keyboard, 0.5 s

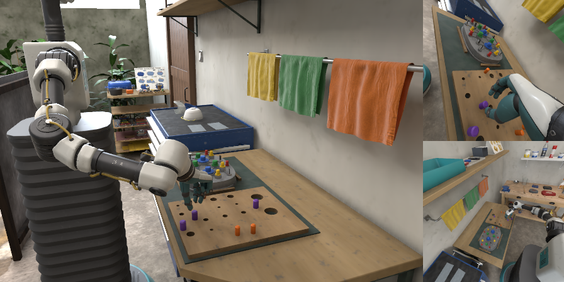R -60 459 831, 3 100 6, 48 -7 88, 27, tips 15 25 125, 24 68 126, 6 68 125, -10 40 66, -21 39 59. Base. Camera 535, -1 31 95, 100 2 0

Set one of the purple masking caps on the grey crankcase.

> f25 x2 thumb 0 3 0 index 0 -3 0 middle 0 -3 0
